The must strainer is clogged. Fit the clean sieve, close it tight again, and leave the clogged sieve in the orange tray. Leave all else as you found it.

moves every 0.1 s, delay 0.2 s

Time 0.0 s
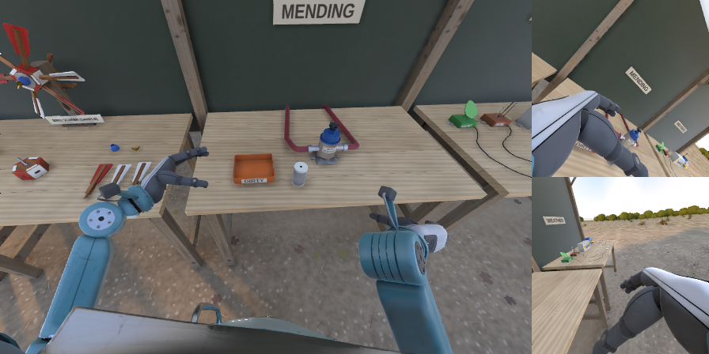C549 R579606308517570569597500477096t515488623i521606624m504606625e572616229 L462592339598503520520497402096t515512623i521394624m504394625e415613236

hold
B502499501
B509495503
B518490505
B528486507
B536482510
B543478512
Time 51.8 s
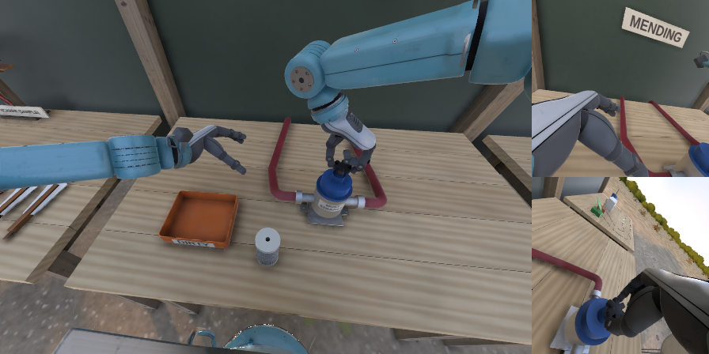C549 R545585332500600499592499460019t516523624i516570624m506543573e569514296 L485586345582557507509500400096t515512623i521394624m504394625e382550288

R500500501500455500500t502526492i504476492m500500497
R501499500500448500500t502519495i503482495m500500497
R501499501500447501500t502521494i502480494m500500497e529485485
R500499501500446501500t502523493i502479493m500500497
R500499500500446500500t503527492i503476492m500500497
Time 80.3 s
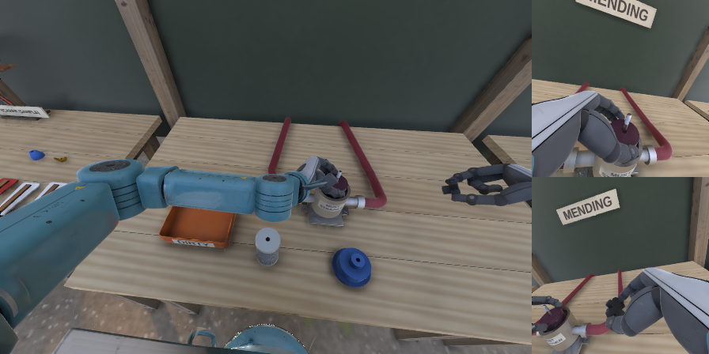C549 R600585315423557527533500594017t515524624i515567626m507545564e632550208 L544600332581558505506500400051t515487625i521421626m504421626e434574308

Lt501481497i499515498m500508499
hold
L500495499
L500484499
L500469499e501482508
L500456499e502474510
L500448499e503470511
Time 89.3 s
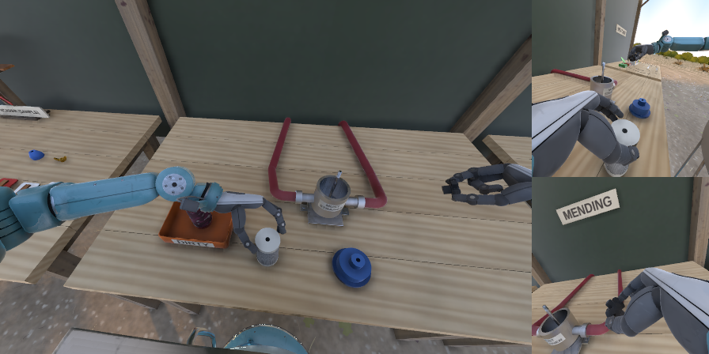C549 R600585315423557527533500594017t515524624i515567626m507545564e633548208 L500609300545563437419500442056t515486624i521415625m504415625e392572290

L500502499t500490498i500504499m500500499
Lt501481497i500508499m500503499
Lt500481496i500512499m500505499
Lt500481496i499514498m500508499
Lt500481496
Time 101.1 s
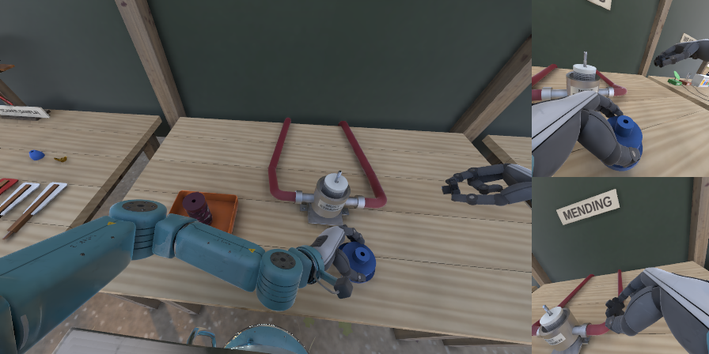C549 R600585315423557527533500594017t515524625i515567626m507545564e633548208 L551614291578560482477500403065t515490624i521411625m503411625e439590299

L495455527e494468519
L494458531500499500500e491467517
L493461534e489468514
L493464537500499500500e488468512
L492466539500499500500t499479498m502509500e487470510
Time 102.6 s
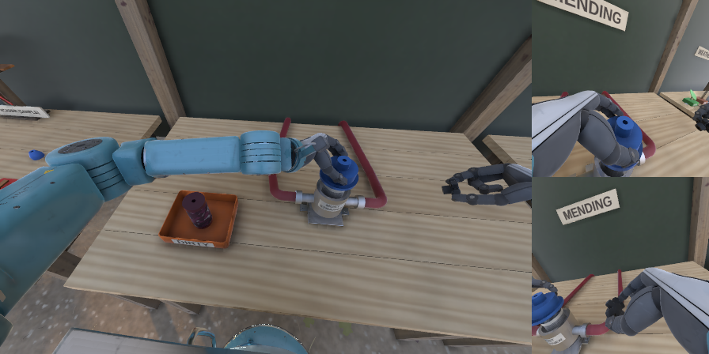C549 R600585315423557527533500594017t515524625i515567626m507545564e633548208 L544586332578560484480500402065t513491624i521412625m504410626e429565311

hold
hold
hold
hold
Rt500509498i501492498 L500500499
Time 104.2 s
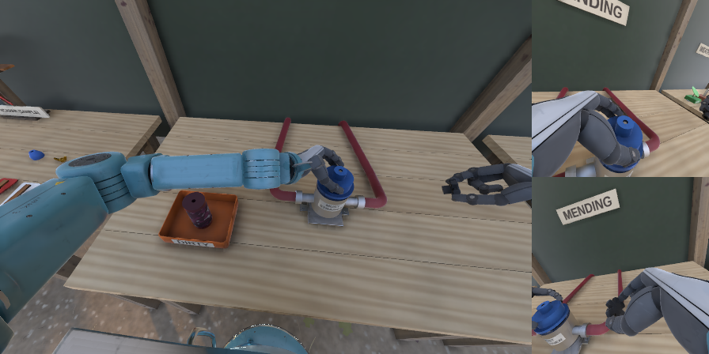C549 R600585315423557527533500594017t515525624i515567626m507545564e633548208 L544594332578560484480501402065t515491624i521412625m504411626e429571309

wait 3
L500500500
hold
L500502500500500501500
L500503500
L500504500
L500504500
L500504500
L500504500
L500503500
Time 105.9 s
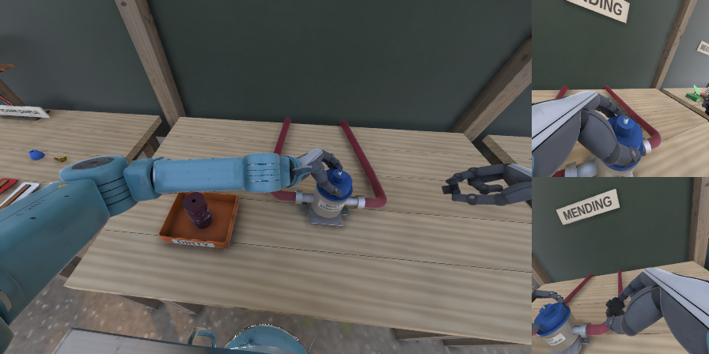C549 R600585315423557527533500594017t515525624i515567626m507545564e633548208 L544597332578561484480501402065t515491624i521412625m504411625e429572309

R486497505515482488500 L499497500t500501500i500499500m500499500
R484497506517480487500 L495488501t500502500i500498500m500498500e495489504
R483496505518478487500 L490477502t500502500i500498500m500497500e489481505
R483496505518478487500 L481467504500499500500t500510500i500493500m500492500e481476504
R483496505517478488500 L474464505t500515500i500488500m500488500e476476502
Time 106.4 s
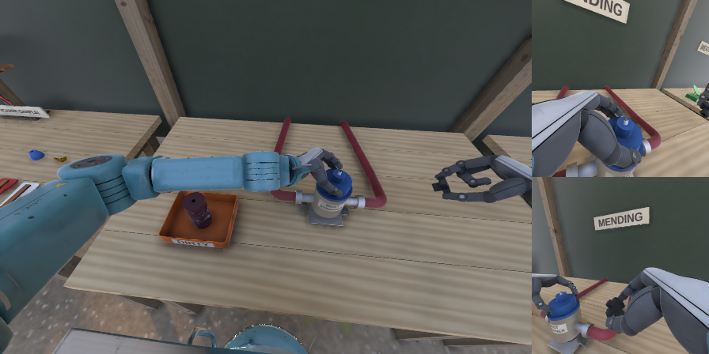C549 R594584317427565521505475597017t515525624i515567626m507545564e634549213 L543595332578561484480501402070t515493624i521409626m504408626e428570309

R487498504512483491500t501510498i501491498 L475476505499498500500t500516499i500488499m500489500e477484500
R492498503507490494500t501509498i501492498 L481491504499498499500e483494497
R495499501505493496500 L486499503500498499500e487499496
R496499501505494497500e500497507 L486500502500498500500
R495500501504494497500e499501508 L486501502500498500500
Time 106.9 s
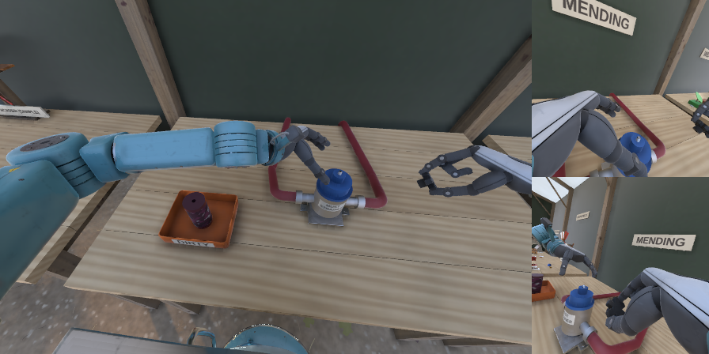C549 R587583319434574516469455584017t515525624i515567626m507545564e635543224 L532582334579560486483500402096t515511623i521395624m504395626e418562310

R495500502504494497500e499501508 L486500503500498500500
R495498502505493497500e499501508 L485500503500498500500
R494498502506491496500 L479500504500497500500
R488498504510484493500 L464502507500494499500
R483497506513478490500 L450502510500492499500
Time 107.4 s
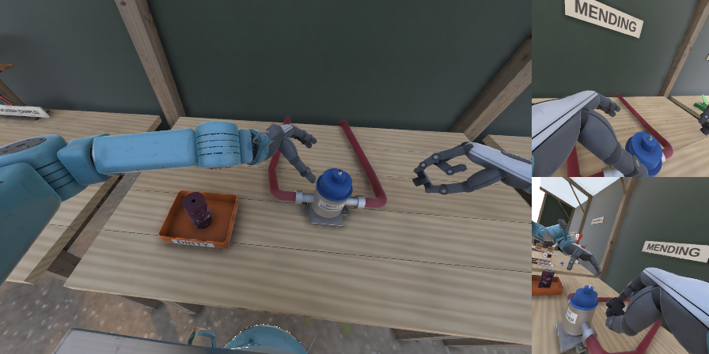C549 R584582320437576514456450574016t515525624i515568625m507545564e635543229 L524582336579560490487500401096t515512623i521394624m504394626e409561307

R481496506514474489500e495506532 L444502511500491499500e456495472
R482496505514474489500 L445502510500491499500e458492470
R483498505513474489500i501491498 L449502509500492499500e463491470
R482495506513473489500 L455502509500493499500e470492473
R481495506512473489500t501508498 L465502507499495499500e479493479
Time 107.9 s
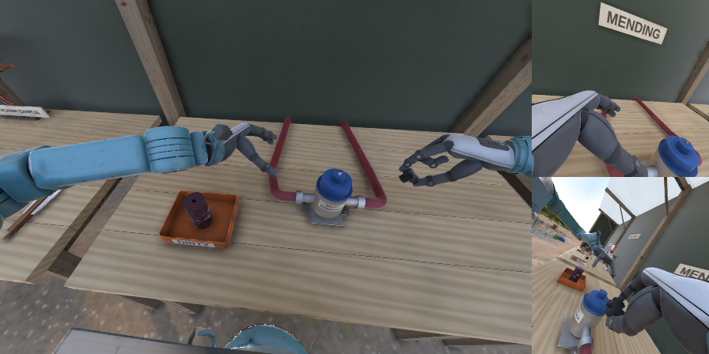C549 R577581322446584509426447541016t515525624i515568625m507545564e633544242 L501583341581558501500501400096t515512623i521394624m504394626e392560296

R482496505511473489500 L478501505499497499500e487495486
R482497505511473489500 L490500502500498500500
R482497505511473489500
R482497505510472489500 L500501500
R482496506510472490500
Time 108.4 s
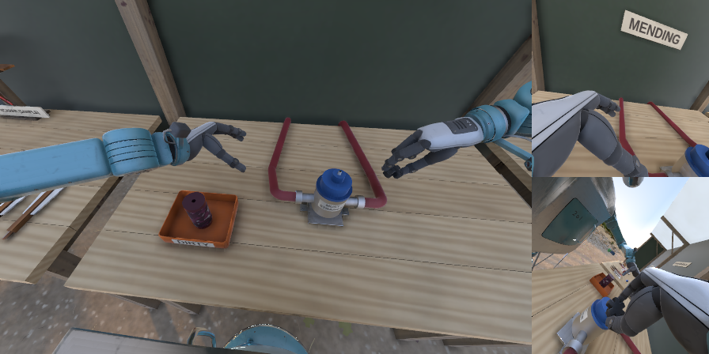C549 R568580325460592505409461489017t515525624i515567625m507545564e626542261 L485583345582557507509500400096t515512623i521394624m504394626e382557286

R481496506508472491500e472488534
R481497505507471491500e469486533
R481497505506470490500
R482497505505470490500
R482497505503470491500e459487528
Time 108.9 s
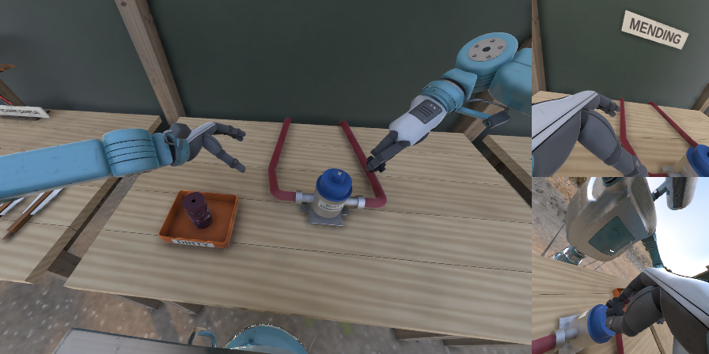C549 R559578328475597504423482439017t515525624i515567625m507545564e613537279 L485583345581558508509500400096t515512623i521394624m504394626e382557286

R482497505502470492500e457486525
R481497505502470491500
R482497505502471491500t500508499
R483498505502473492500e458484513
R486501504501478493500e462479508
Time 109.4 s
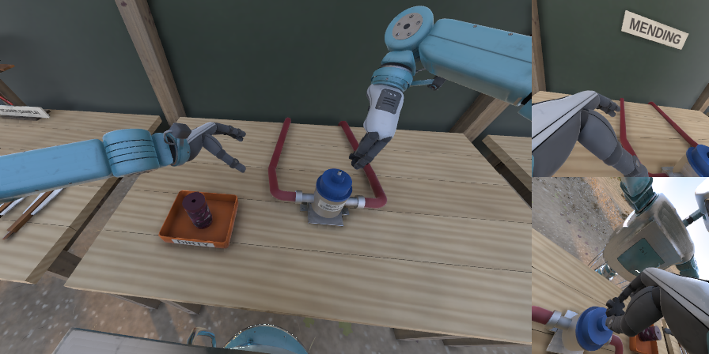C549 R550577330490599500465496406017t515525624i515567625m507545564e591532294 L485584345581558508509500400096t515512623i521394624m504394626e382557286

R492508502501486496500e478489504
R497512501500494498500
R500509500
R500503500501500500500
hold
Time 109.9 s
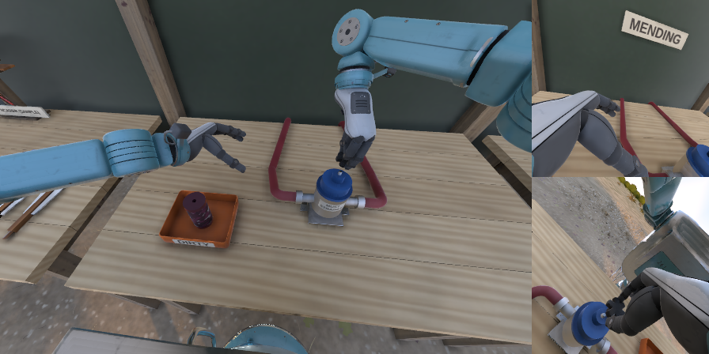C549 R545579332500600499498499400017t515524625i515567625m507545564e576527298 L485584345581557507509500400096t515512623i521394624m504394626e382557286

hold
hold
hold
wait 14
R500502499
R500504499
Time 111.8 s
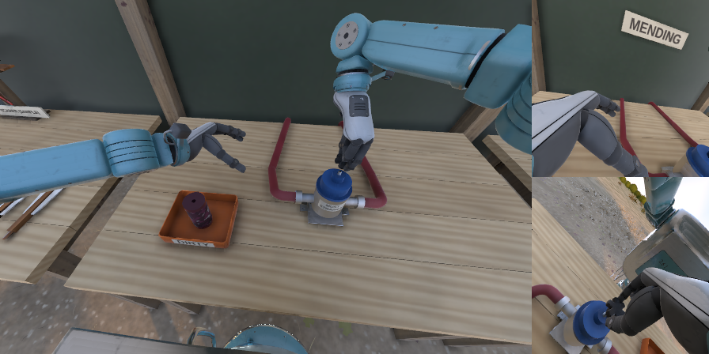C549 R545580332500600500498500400017t515524625i515567625m507545564e577527298 L485584345581557507509500400096t515512623i521394624m504394626e382557286

R500506499
R500506500
R500505500
R500505500
R500506500
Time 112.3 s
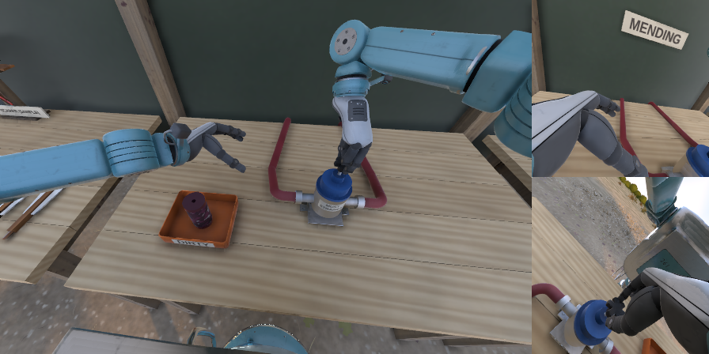C549 R545582332500600500498500400017t515524625i515567625m507545564e577528298 L485584345581557507509500400096t515512623i521394624m504394626e382557286

R500505500
R500503500
Rt501508498
Rt501509498
Rt501511498i501490498
Rt501513497i502488497m500500499
Ri502487497
Rt501515496i502486496
Rt502517496i503484496
R500501500500500500500
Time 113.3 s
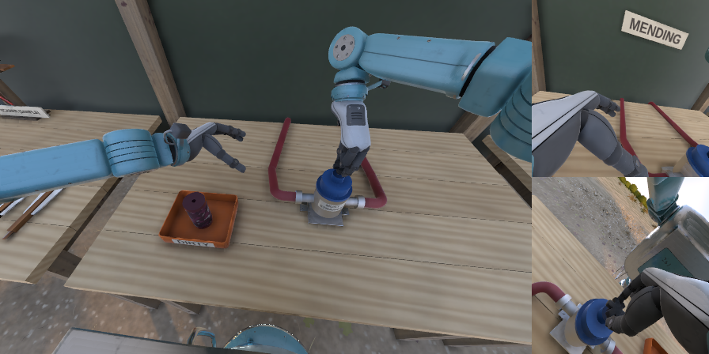C549 R545584332500600500498500400016t515524624i515566625m507545563e577529298 L485584345581557507509500400096t515512623i521394624m504394626e382557286

hold
R500500501500504500500t501509498i501492498
R501499501500510500500t499500500i499500500
R501499501500523500500t500499500i500501500e513499497
R500499501500539500500t500499500i500501500
R500499501501550500500e539496486
R501500500501553500500
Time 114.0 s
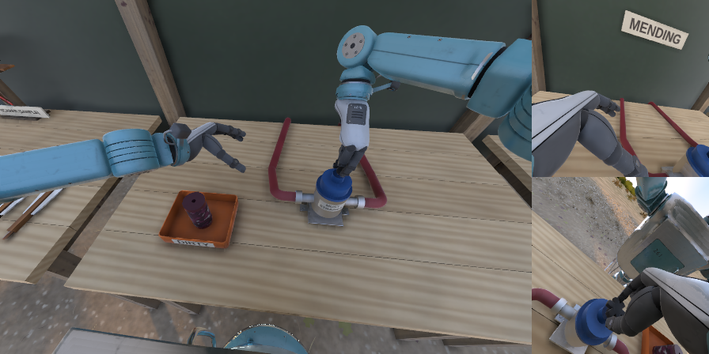C549 R545584332500600499474499403019t514523625i515568626m507545563e580530298 L485584345582557507509500400096t515512623i521394624m504394626e382557286

R500499500500554501500t501500500e546493476
R500500500500554501500i499498499
R500500500500554501500e541486468
R500500501500554501500
R500499501500554500500i500498500e524476470
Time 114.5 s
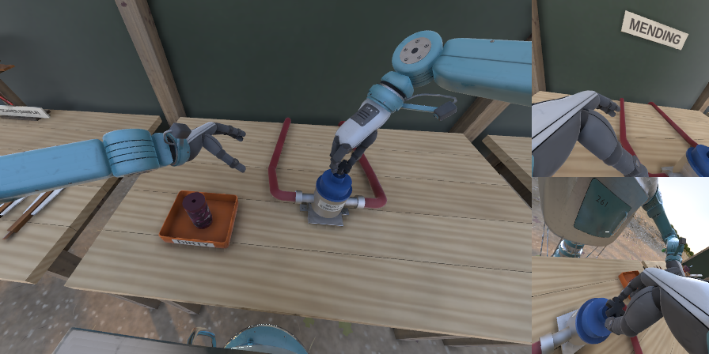C549 R545584332500600500406500466020t515522625i515569625m507545563e602527287 L485584345582557507509500400096t515512623i521394624m504394626e382557286

R500499501500553500500
R500499500501546501500i500497500e501459477
R500500501501535501500i500497499
R500500501500526501500
R501500501500523500500t500501499
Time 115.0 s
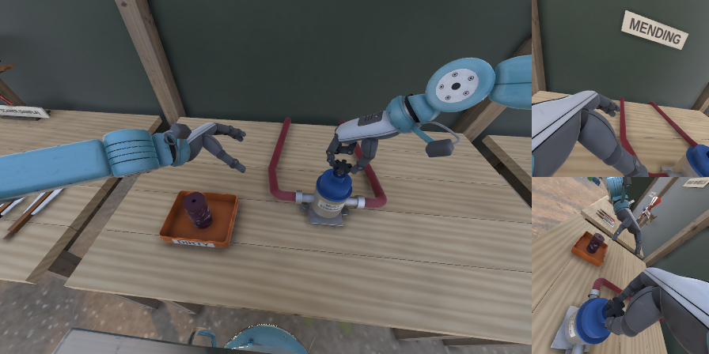C549 R545584332500600501414500552020t515522625i515569626m507545563e611513272 L485584345582557507509500400096t515512623i521394624m504394626e382557286

R501499500500523500500e480473496
R501499500500523500500e489486497
R501500500500523501500t500504499i501496499m500499511e494493499
R500500500500524500500t501511499i502490498m500499509e497498501
R500499501500525500500t502516497i503483496m500500503e504508504
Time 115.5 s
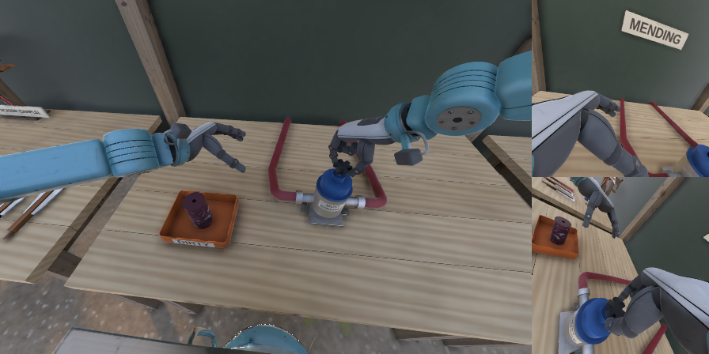C549 R545584332500600500446500584019t515523624i515569625m507544566e602497269 L485584345581557507509500400096t515512623i521394624m504394626e382557286

R500500501500527500500t503519496i503479494m500500497e507514507
R500500501500536500500t502511498i501488497e503522516
R500500500500547500500t501504499i499495499m500500497e495525524
R500500500500553500500t501503499i499496499m500500497
R501500500500555500500i500496499m500501498
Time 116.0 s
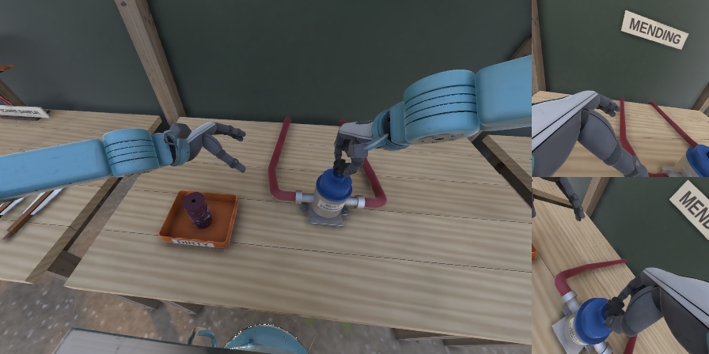C549 R544584332500600500493500600016t515525624i516567625m507544568e603502273 L485583345581558508509500400096t515512623i521394624m504394626e382557286

R501499500501555499500t501503500i500497500m499500500
R501500500501554499500m500500502
R500500500500554500500i500497499e458502519
R500500500500554500500i500498499m500500502
R500500500500554499500t501502500m500500502
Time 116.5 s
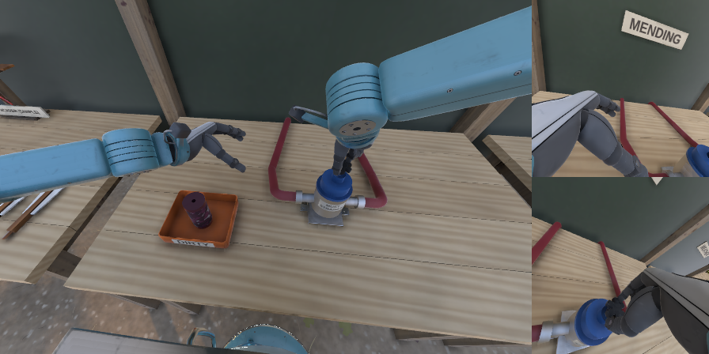C549 R545584332500600500579500561018t515523624i515568626m507544567e586505286 L485583344581558508509500400096t515512623i521394624m504394626e382557286

R500500500500554499500i500499500m500500502
R501500500500553500500t501501500m500500502e476512510
R500500500500550500500m500500502
R500500500500532500500m500500502
R500500500500512500500
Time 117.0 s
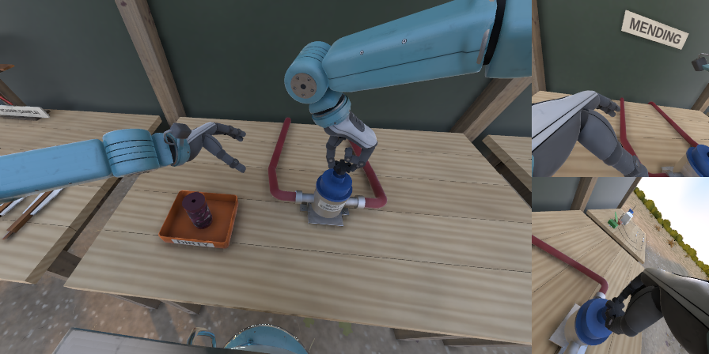C549 R545584332500600500595500469018t515523625i515569625m507544570e570511294 L485584344581558507509500400096t515512623i521394624m504394626e382557286

Rm500500502
Ri500499500
hold
Rt501501500
hold
R500500500500499500500t500501500i500499500
R500500500500498500500t500499500i500501500
R500500500500498500500t500498500i500502500
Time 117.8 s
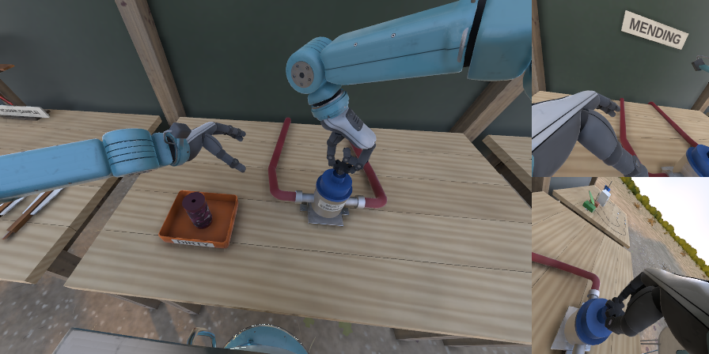C549 R545584332500600499587500451018t515523625i515569626m507543572e568513295 L485583344581557507509500400096t515512623i521394624m504394626e382557286

R500501500500497500500t500497500i500502500
R500500500500496500500t500497500i500503500
R500500500500491500500t499494500i500507500
R501499501500474500500t499492500i500510500m500500501e505488494
R501500500500456500500t500495500
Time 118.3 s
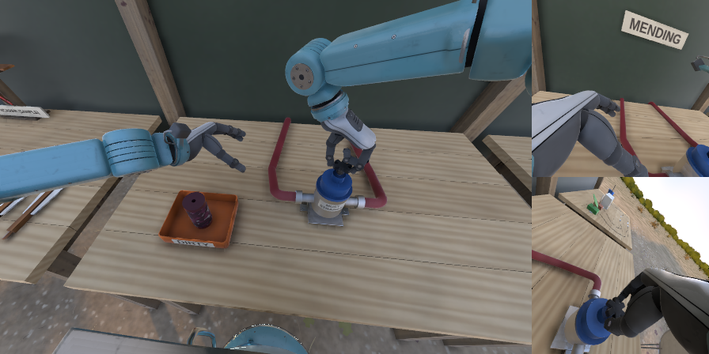C549 R544584332500600499590500456022t515520625i515572626m507544572e568513295 L485583344581557507509500400096t515512623i521394624m504394626e382557286

R500500499500447500500i500502500m500500501
R500500499500446500500e532494490
R500500500500446500500m499500501
R500500501500446501500
R500499500500446500500m500500501e542496480
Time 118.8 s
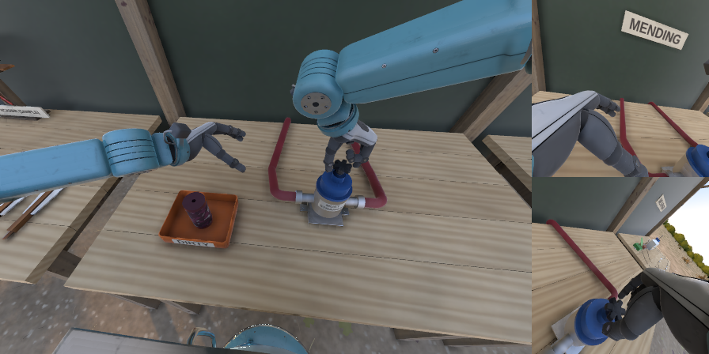C549 R545584332501600500596500527033t515514625i515580626m507543573e577507291 L485583345582557507509500400096t515512623i521394624m504394626e382557286

R500499500501446500500
R500501500500445500500e547506475
R500501500500446501500
R501500500500448501500e539512474
R501500500500450500500
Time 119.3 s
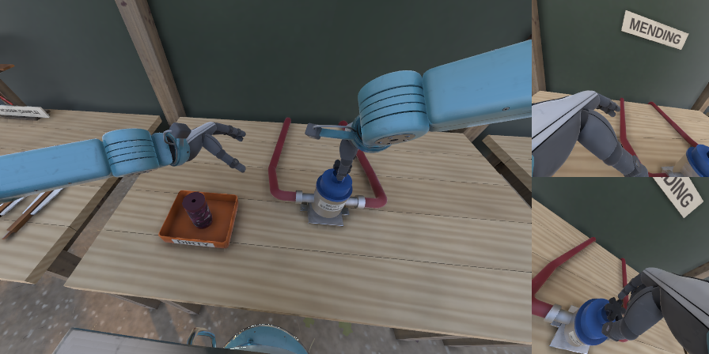C549 R545584332501600500530500595033t515514625i515580626m506543574e599507281 L485583344582557507509500400096t515512623i521394624m504394626e382557286

R501500501500454500500
R501500501500460500500
R500500501500463500500e512519497
R499500501500463500500e513533502
R500500501500462500500e511541507
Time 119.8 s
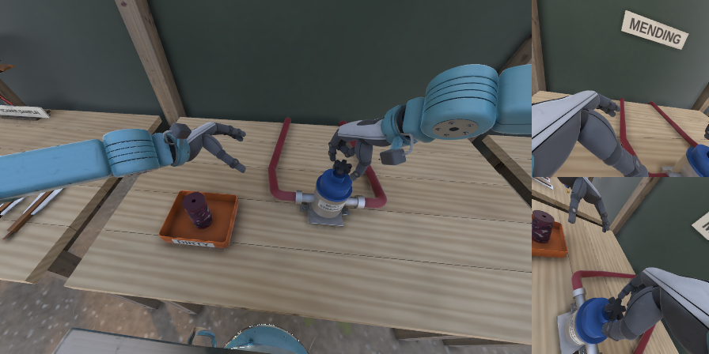C549 R545584332500600500447500585033t515514625i515580626m506543574e613513271 L485584345581557507509500400096t515512623i521394624m504394626e382557286

R501500500500461500500
R501500500500457500500
R500501500500451500500
R499501500500447500500e474515529
R499500500500445500500
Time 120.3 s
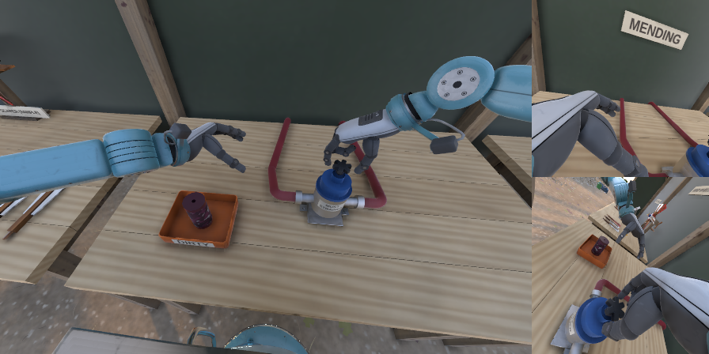C549 R545584332500600500405500531033t515514625i515580626m506543574e616530275 L485584345581558508509500400096t515512623i521394624m504394626e382557286

R499499500500445500500
R500500500500445500500e455503530
R500501500501445500500
R500500500501445499500
R500501500501445498500e453495519
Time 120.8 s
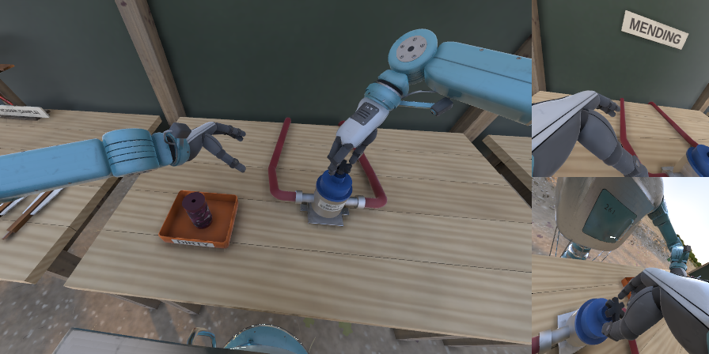C549 R545584332499600499421499439033t515514625i515580626m506543574e598536290 L485583344581558508509500400096t515512623i521394624m504394626e382557286

R500501500501446498500e457483513
R501499501501463498500e471482507
R501499501500484499500
hold
R501500500
